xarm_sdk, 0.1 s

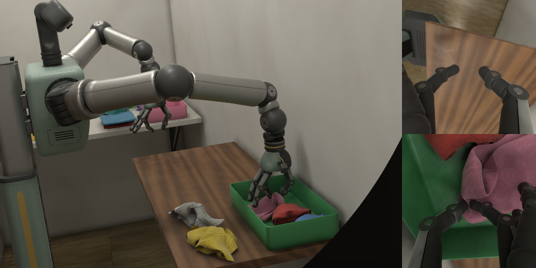R 620 -453 36, 0 0 -100, -100 8 0, 0, tips 0 -10 144, 23 78 145, 0 8 145, -23 78 145. L 423 236 122, 0 0 -100, 100 9 0, 29, tips 0 24 145, 23 -101 131, 0 -23 147, -23 -102 130. Base. Camera -3 -1859 686, 27 92 -27, 95 -30 -9
right.set_servo_cartesian([620.4, -452.8, 36.3, 179.9, 0.0, -94.8])
right.set_gripper_position(0)
right.move_thumb(0.0, -9.8, 143.9)
right.move_index(23.0, 78.2, 145.0)
right.move_middle(0.0, 7.7, 145.1)
right.move_ring(-23.0, 78.2, 144.8)
left.set_servo_cartesian([423.3, 236.0, 121.7, 179.8, 0.1, 95.2])
left.set_gripper_position(198)
left.move_thumb(0.0, 24.3, 145.2)
left.move_index(23.0, -100.8, 130.9)
left.move_middle(0.0, -22.8, 146.7)
left.move_ring(-23.0, -101.7, 130.1)
base.move(0.0, 0.0, 0.0)

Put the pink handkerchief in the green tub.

right.set_servo_cartesian([621.9, -447.2, 38.3, 180.0, 0.0, -94.8])
right.move_thumb(0.0, -4.3, 141.8)
right.move_index(23.0, 78.5, 144.9)
right.move_middle(0.0, -0.8, 141.5)
right.move_ring(-23.0, 78.6, 144.7)
left.set_servo_cartesian([423.2, 236.0, 121.7, 179.8, 0.2, 95.2])
left.set_gripper_position(200)
left.move_thumb(0.0, 23.9, 145.1)
left.move_index(23.0, -102.5, 129.4)
left.move_middle(0.0, -22.9, 146.7)
left.move_ring(-23.0, -103.4, 128.9)
base.move(0.1, 0.1, 0.0)
